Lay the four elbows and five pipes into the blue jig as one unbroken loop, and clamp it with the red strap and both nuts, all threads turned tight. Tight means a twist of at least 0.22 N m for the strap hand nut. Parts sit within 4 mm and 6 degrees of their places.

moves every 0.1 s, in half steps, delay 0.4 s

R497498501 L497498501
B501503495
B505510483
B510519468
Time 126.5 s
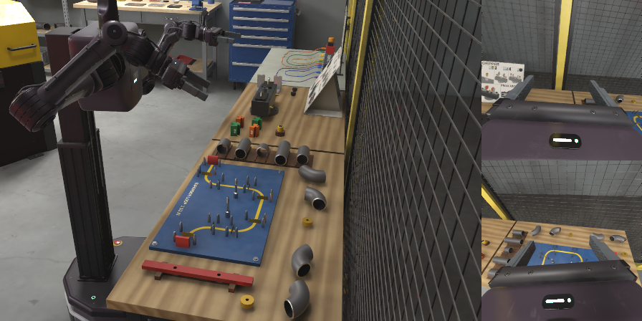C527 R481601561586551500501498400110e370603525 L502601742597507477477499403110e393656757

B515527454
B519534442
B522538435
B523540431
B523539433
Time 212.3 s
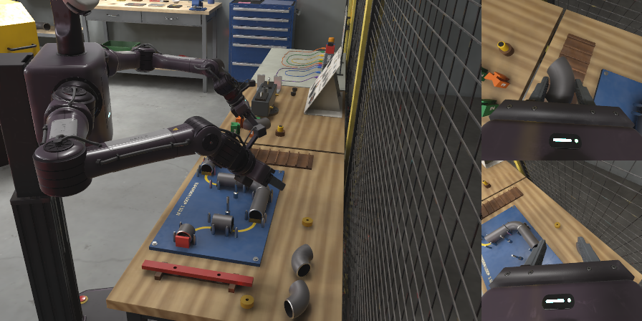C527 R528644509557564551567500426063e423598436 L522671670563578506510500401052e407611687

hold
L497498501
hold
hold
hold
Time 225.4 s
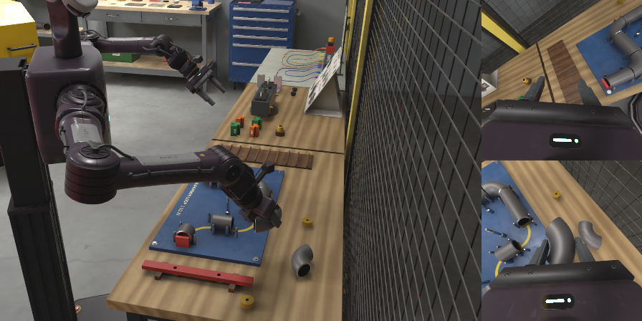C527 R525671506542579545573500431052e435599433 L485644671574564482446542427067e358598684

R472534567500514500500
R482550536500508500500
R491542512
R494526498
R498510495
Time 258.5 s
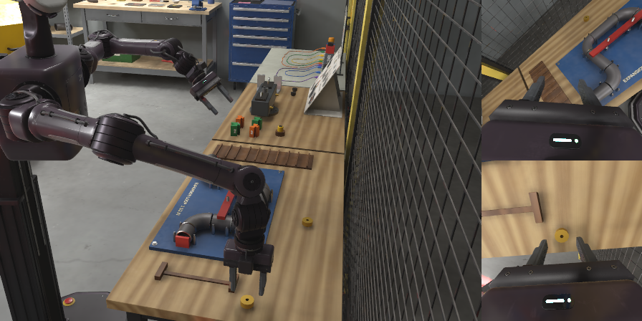C527 R511693458500600500598500479058e440595462 L491643645568564465430542442067e370598687

R498510499
R496502500500500500460
R496498500500500500465
hold
hold
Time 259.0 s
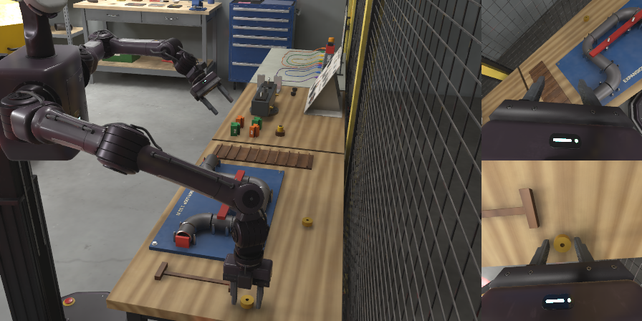C527 R510703458500600500598500480042e441601465 L491643645568564465430542442067e370598687

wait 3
R498482499
R498460499
R495432502
R493412506
R493402519500496500500
R489406539500490500500
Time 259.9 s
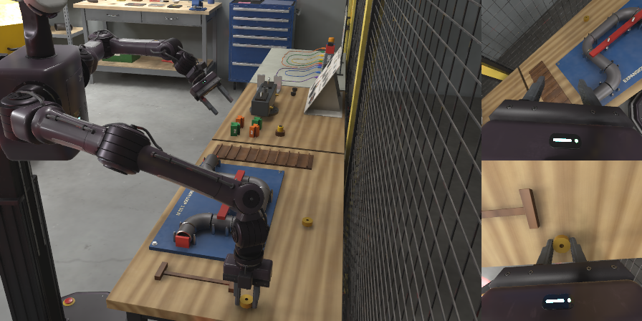C527 R511702458499600500598501480032e441601465 L491643645568564465430542442067e370598687

R486422563500484500500
R484444582500480500500
R483466594500476500500
R480484602500474500500
R480494604500474500500
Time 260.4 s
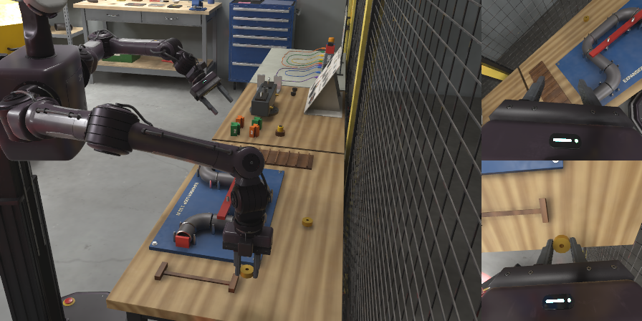C527 R510679462500600500599500483032e438587460 L491643645568564465430542442067e370598687

R480498602502474501500
R481498604502474501500
R481498604500476500500
R481498604501476498500
R480500604502474501500
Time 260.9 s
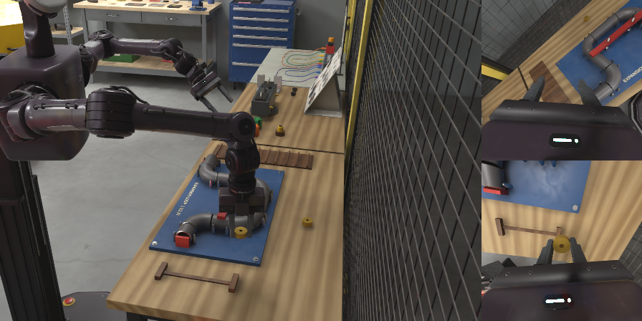C527 R506671488500600499600500506032e438580463 L491644645568564465430542442067e370598687

R480498602502474501500
R481498600500474500500
R480498602501474498500
R481498600501476498500e512496575
R482496585502478501500
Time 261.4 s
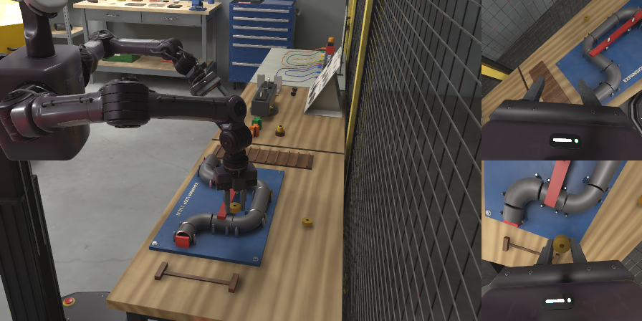C527 R502671517500600500596500530032e443579475 L491644645568564465430542442067e370598687

R487494568502482501500
R491494541500490500500
R495492519500494500500
R496492505
hold
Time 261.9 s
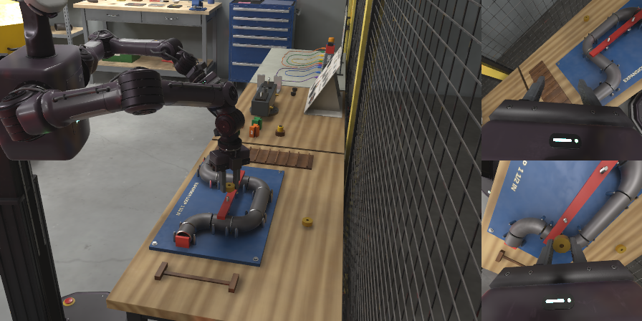C527 R498671545500600500586500551032e447578493 L491644645568564465430542442067e370598687

hold
hold
R498498499
hold
hold
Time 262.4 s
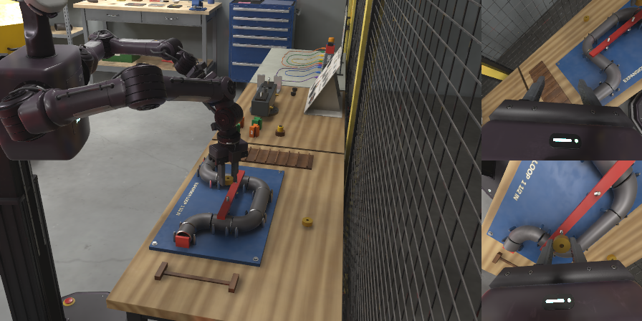C527 R497670551500600500583500556032e447578498 L491643645568564465430542442067e370598687

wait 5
R498498495
hold
hold
hold
hold
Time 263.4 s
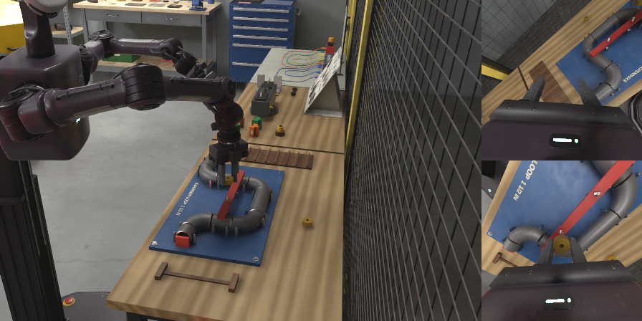C527 R497670551500600500583500556032e447578498 L491644645568564465430542442067e370598687

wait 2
R499510497
R497524497
R496536499
R497540497501500498500
R499532497
R497520497
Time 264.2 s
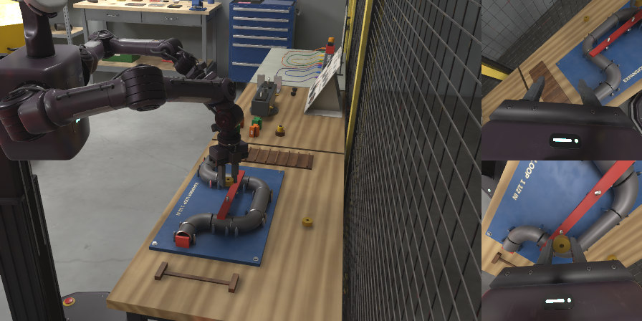C527 R497673551500600500583500556032e448580498 L491643645568564465430542442067e370598687

R497510497
R496508499
R498508499
R498506499
R497502497
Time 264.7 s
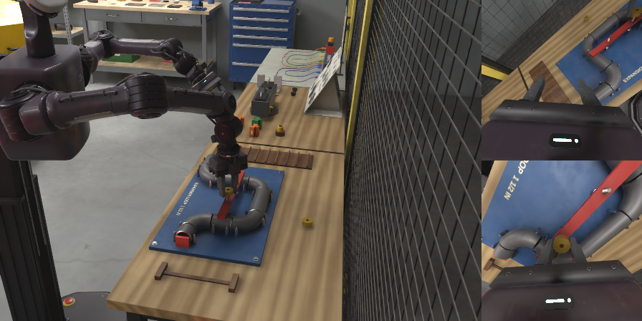C527 R497681551501600500583499556032e449584498 L491644645568564465430542442067e370598687

R496500499
hold
hold
R497502497
R497506497
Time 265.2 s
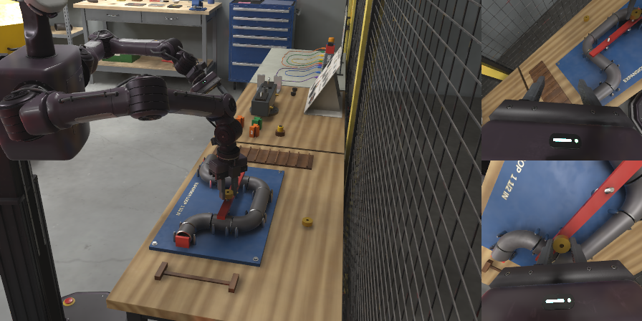C527 R497682551501600501583499556032e449585499 L491644645568564465430542442067e370598687

R497508497
R498504499500508500500
R496500499500544500500
R496500499500584500500
R496500499500604500500
R498500499500608500500
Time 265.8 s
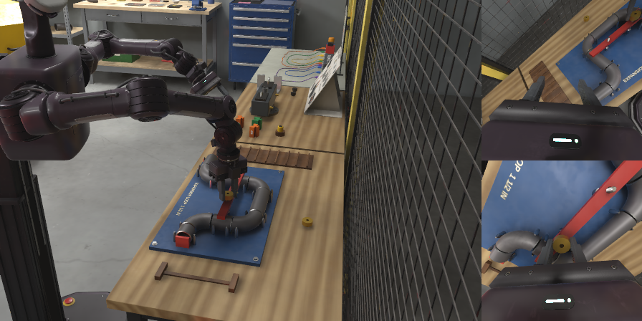C527 R497684551500600500583500555032e449586499 L491644645568564465430542442067e370598687

R498500499500608500500e502514507
R498500499500608500500e500502511
R498500499500608500500e500502511
R499500497500606500500e500502511
R499500497500606500500e500500511
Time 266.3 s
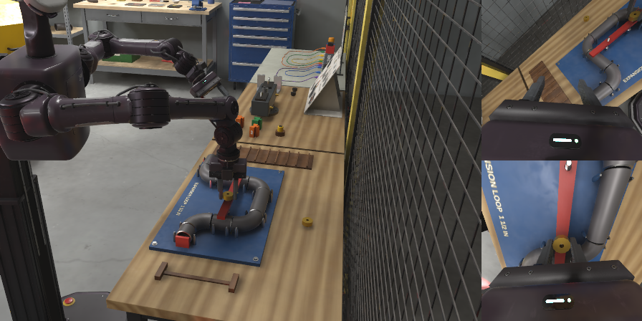C527 R497684551500600500599500486032e450591498 L491643645568564465430542442067e370598687

R499500497500606500500
R499500497500608500500e501506509
R499500497500608500500e499494513
R499500497500606500500
R499500497500606500500e500504504
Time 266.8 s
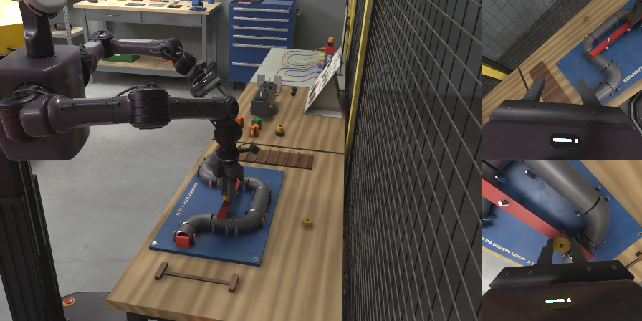C527 R496684551500600499540499409032e450591498 L491643645568564465430542442067e370598687

R500500496500608500500e500502511
R500500496500608500500e500504504
R500500496500606500500e500504504
R500500496500606500500e500504504
R498500495500608500500e500504504
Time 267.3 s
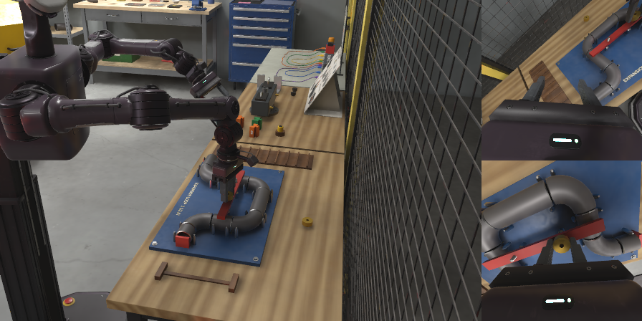C527 R496684551500600499444499417032e450591498 L491643645568564465430542442067e370598687

R498500495500608500500e500498506
R498500495500606500500e500506504
R498500495500606500500e500506504
R498500495500608500500e500504504
R497500497500606500500e500504504
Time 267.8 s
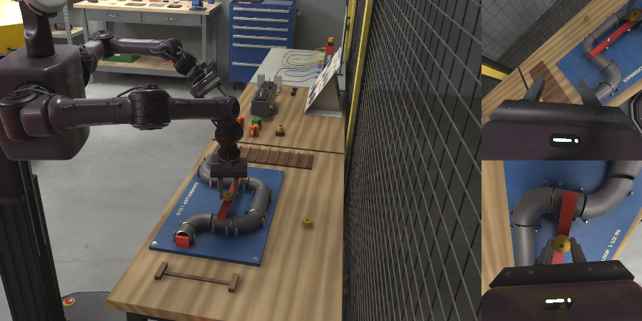C527 R497684551499600500400499505032e450591498 L491643645568564465430542442067e370598687

R497500497500606500500
R497502497500606500510e502520501
R495502496500608500500
R495502496500600500500
R497502497500562500500
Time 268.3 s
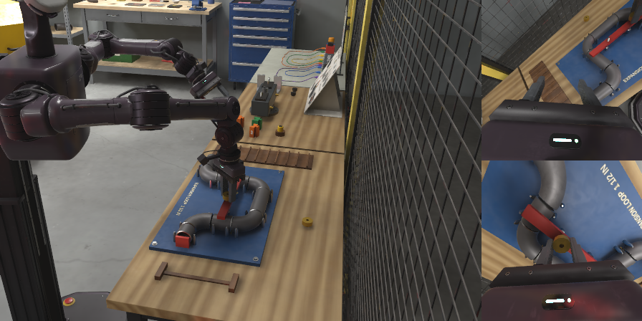C527 R497684551500600500451500587032e450591498 L491643645568564465430542442067e370598687

R498498499
hold
hold
hold
hold
